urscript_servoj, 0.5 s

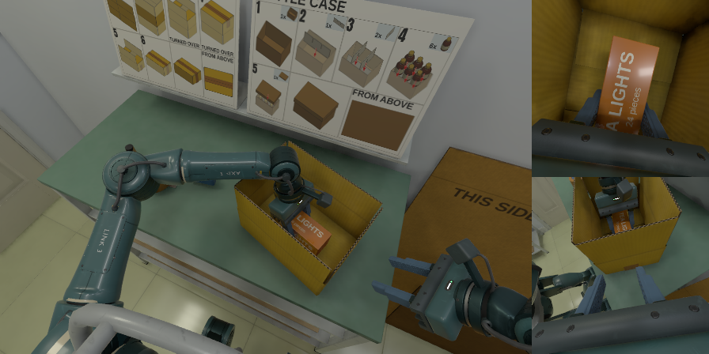R joints 119 77 -86 119 -50 73 -22, 375 -204 180, 23 67 -71, 94 -34 -1, 50. L joints 109 18 -102 83 -58 75 -49, 467 -12 41, -11 -28 -95, -94 35 0, 55. Torso joints 220. Base. Camera 167 -62 679, 52 24 -82, 41 -91 -1
servoj([2.0721, 1.3453, -1.5084, 2.0720, -0.8775, 1.2665, -0.3834]) # right
rq_move(138) # right
servoj([1.9036, 0.3093, -1.7739, 1.4490, -1.0121, 1.3167, -0.8604]) # left
rq_move(128) # left
set_torso([0.220])
set_base([0.000, 0.000, 0.0000])

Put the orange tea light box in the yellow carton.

servoj([1.9029, 0.3091, -1.7731, 1.4485, -1.0123, 1.3175, -0.8602]) # left
rq_move(34) # left
